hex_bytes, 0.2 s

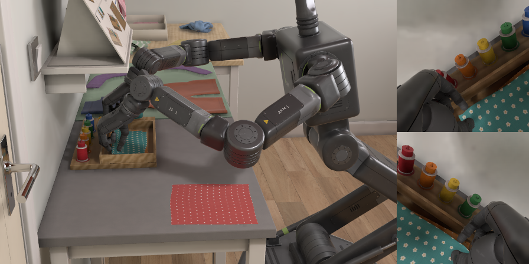R -251 653 1653, 3 99 -14, -98 0 -17, 4, tips 15 33 124, 16 60 125, 6 43 72, -10 41 63, -21 40 57. L -238 653 1490, 1 99 15, 100 -1 0, 5, tips 15 -33 124, 16 -61 125, 7 -44 71, -10 -40 63, -21 -40 57. Base. Camera 1478, 0 38 93, 100 0 0

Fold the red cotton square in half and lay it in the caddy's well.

81A7ED7547F58017FFE298027DE7FD7F78257FE8008008008018008117FE80080F81781874D80A7FC802DF98018118047FC7EE8047F480380E80180381F7FD80280F800800800
